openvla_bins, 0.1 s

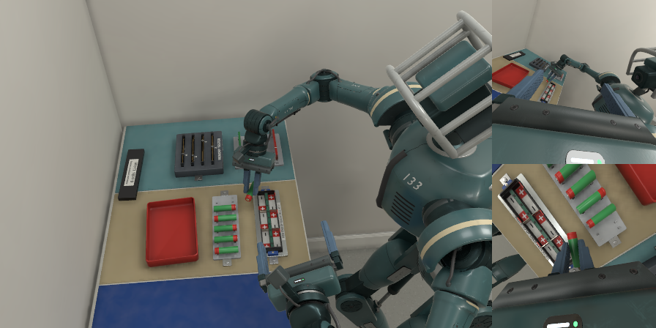R 14 74 1481, -8 89 44, -94 -22 27, 17. L 84 135 913, -9 -63 77, 92 -34 -18, 110. Base. Camera 1996, -5 -72 -69

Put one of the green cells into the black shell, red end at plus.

132 128 128 129 119 118 28 128 128 128 128 128 128 255 128 128 128
